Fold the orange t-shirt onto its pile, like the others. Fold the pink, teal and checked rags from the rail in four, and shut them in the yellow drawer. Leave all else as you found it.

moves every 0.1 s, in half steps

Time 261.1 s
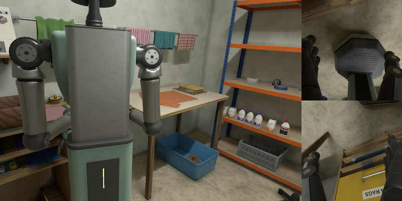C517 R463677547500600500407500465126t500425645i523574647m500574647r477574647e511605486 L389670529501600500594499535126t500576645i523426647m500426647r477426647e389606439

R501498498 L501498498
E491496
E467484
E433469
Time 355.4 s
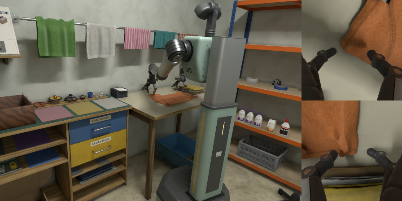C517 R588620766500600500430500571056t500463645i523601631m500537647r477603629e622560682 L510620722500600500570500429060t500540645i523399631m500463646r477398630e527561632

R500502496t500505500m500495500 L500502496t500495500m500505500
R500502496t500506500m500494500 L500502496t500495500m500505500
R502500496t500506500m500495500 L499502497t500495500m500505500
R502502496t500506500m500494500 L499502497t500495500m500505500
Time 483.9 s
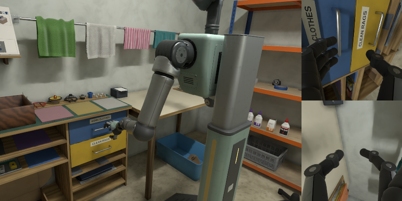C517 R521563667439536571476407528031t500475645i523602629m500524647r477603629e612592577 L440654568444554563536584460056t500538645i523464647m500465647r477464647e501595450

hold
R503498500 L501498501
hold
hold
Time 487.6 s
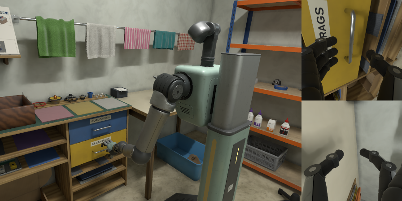C517 R522599667440536571476407528031t500475645i523602629m500524647r477603629e612628576 L433697577442550565533587463056t500538645i523464647m500465647r477464647e498632462

hold
hold
Lt500498500i500502500m500501500r500502500
L496502501501500501500t500497500
L494504506503500503500t500493499i500504500m500504500r500504500
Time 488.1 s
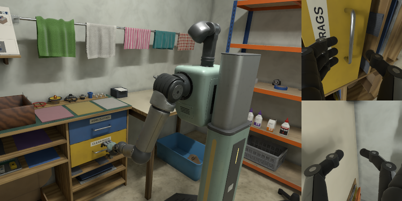C517 R522599667440536571476407528031t500475645i523602629m500524647r477603629e612628576 L432697577442549565533587463054t500536645i523465647m500465647r477465647e498632463

L496504507503500503500t500497500i500503500m500503500r500503500
L496504507503500503500t500497500m500502500
L494504506t500492498i500505499m500504499r500505499
L494504506503500503500t500497500i500503500m500503500r500503500
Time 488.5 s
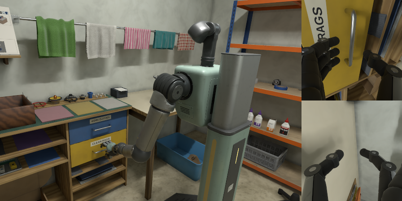C517 R522599667440536571476407528031t500475645i523602629m500524647r477603629e612628576 L431698579441547566531588465044t500530644i523469646m500469646r477470646e498632466

L494504506t500498500m500501500
L494504506503500503500t500494499i500504500m500504500r500504500
L494504506t500498500i500503500m500503500r500503500
L496504507501500501500t500499500i500501500m500501500r500501500
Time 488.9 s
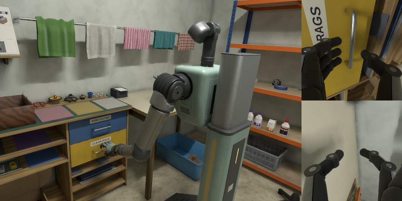C517 R522599667440536571476407528031t500475645i523602629m500524647r477603629e612628576 L429699580440545567530589467038t500527644i523472647m500472646r477473647e498631469

L493504507503500503500t500496500i500503500m500502500r500503500
L493502507t500499501i500502500r500502500
L494504506501500501500t500500501i500501500m500501500r500501500
L494504506t500496499i500503499m500503499r500503499
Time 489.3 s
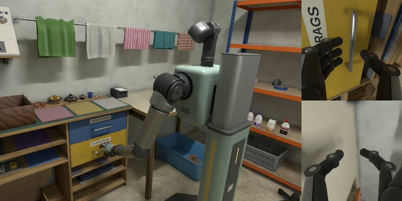C517 R522599667440536571476407528031t500475645i523602629m500524647r477603629e612628576 L428701582440543567528590468036t500526645i523474646m500473646r477474646e498631472

L494504506501500501500t500499500i500502500m500502500r500501500
L494502506i500500501m500499500
L494502506t500496499i500502500m500501500r500502500
L493504507501500501500t500500501i500501500m500500501r500500501
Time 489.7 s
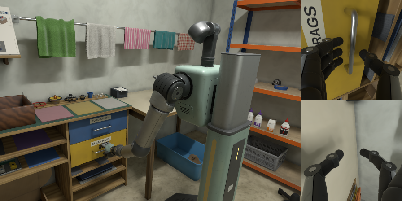C517 R522599667440536571476407528031t500475645i523602629m500524647r477603629e612628576 L426702584440542568528591468032t500524644i523476647m500474646r477476646e497630475

L493504507t500499501i500503500m500504501r500503501
L494502506t500500501i500501500m500500501r500501500
L494502506501498501500t500494498i500504499m500503499r500504499
L493502507t500499500i500502500m500503500r500502500
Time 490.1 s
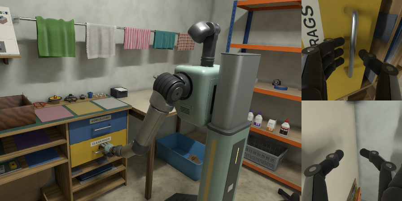C517 R522599667440536571476407528031t500475645i523602629m500524647r477603629e612628576 L425703585439541568527591469029t500523645i523478646m500476647r477478647e497630479

L494502506m500503500r500501500
L496502501
L499500501
hold
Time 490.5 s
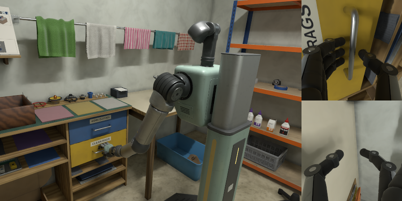C517 R522599667440536571476407528031t500475645i523602629m500524647r477603629e612628576 L424703586439541568527591470026t500522645i523479647m500479647r477479647e497629482

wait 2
Lt500497500i500503500m500503500r500503500
Lt500495500i500505500m500505500r500505500
Lt500495500i500505500m500505500r500505500
Lt500495500i500505500m500506500r500505500
